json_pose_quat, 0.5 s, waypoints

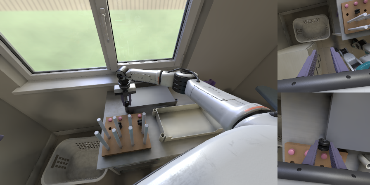R 568 -140 848, 1 0 -100, -28 -96 0, 34. L 380 280 1133, 8 -3 -100, -34 -94 0, 44. Base. Head -25 44. Camera 143 -35 1374, 65 -31 -69, -42 -91 0
{"right": {"position": [0.568, -0.140, 0.848], "rotation": [0.000, -0.990, 0.139, -0.004], "gripper": 0.034}, "left": {"position": [0.380, 0.280, 1.133], "rotation": [0.007, 0.984, -0.172, 0.043], "gripper": 0.044}, "base": [0.000, 0.000, 0.000], "head": [-0.438, 0.767]}

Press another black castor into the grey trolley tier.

{"right": {"position": [0.568, -0.140, 0.846], "rotation": [0.002, -0.990, 0.139, -0.001], "gripper": 0.054}, "left": {"position": [0.381, 0.280, 1.134], "rotation": [0.007, 0.984, -0.172, 0.041]}, "base": [0.000, 0.000, -0.001]}
